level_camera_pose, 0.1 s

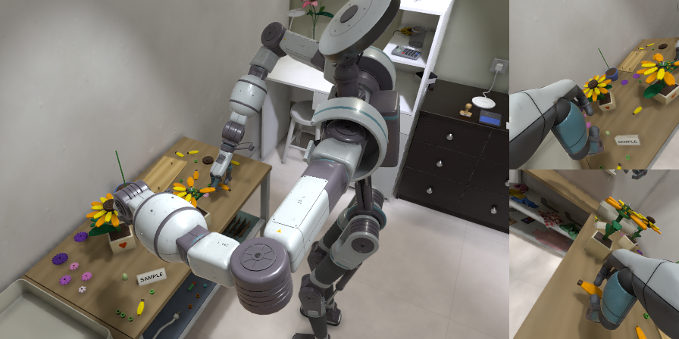R -146 1225 1337, -1 100 -2, -59 -2 -80, 9, tips 24 37 133, 26 78 135, 9 54 88. L -379 968 866, 0 100 0, 68 0 -74, 14, tips 24 -34 133, 26 -82 135, 9 -54 93. Base. Camera 1271, 0 64 77, 100 0 0
R463806584499600498441498420009t500500500i500500500m500500500 L405742467500600500568500426014t500500500i500500500m500500500 B500500500

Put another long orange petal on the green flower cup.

R463802584498600498432498426008t500501500i500498499m500500501
